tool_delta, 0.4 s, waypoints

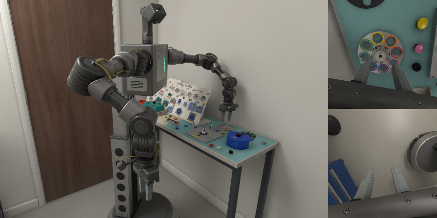R -60 535 661, 0 100 0, -55 -1 83, 39. L 480 571 1540, 0 100 0, -96 0 -27, 44. Base. Camera 639, 0 30 95, 100 -1 0

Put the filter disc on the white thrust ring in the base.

R500500500 L500494545500500496500 B500500500
